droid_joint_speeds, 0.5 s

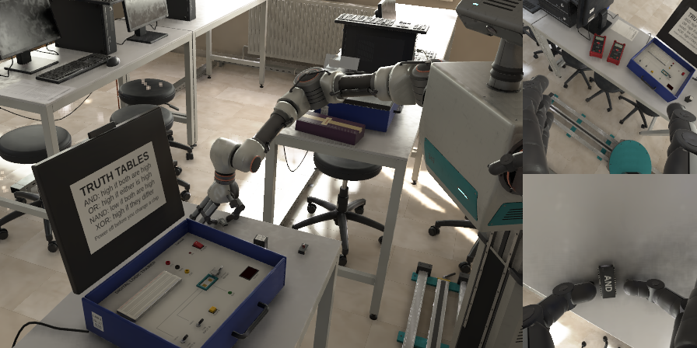R joints 67 50 -94 92 71 -66 29, 604 -365 1, 5 2 -100, 95 31 6, 27, tips 0 -23 128, 23 100 131, 0 22 130, -23 100 131. L joints 91 117 -33 126 -61 89 -66, 273 439 565, 73 -9 -68, -1 -99 13, 126, tips 0 76 145, 23 -74 147, 0 -74 147, -23 -74 147. Torso joints 778. Camera 737 996 944, -16 -86 -49, -99 16 4

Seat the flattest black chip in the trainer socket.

[0.01, 0.02, 0.02, 0.06, -0.02, -0.03, 0.15, 0.86, 0.000, 0.010, 0.000, 0.000, -0.002, 0.002, 0.000, -0.012, 0.000, 0.000, -0.002, 0.002, 0.01, 0.01, 0.00, 0.00, 0.01, 0.00, -0.01, 0.00, 0.000, 0.000, 0.000, 0.000, 0.000, 0.000, 0.000, 0.000, 0.000, 0.000, 0.000, 0.000, 0.000]
